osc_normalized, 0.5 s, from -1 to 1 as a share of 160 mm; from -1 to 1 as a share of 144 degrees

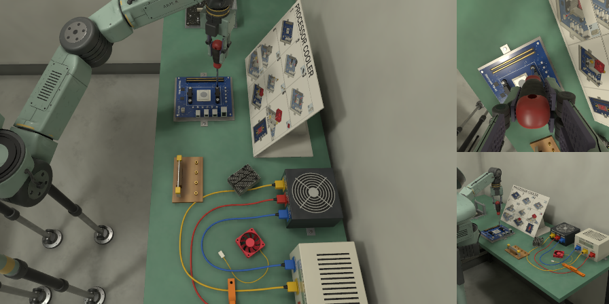R 694 424 993, 0 -1 -100, 89 -45 0, 31. Camera 668 -338 1745, 5 48 -87, 100 -4 3

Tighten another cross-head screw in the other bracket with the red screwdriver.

[-0.003, -0.003, 0.050, 0.000, 0.001, -0.095, 0.63]
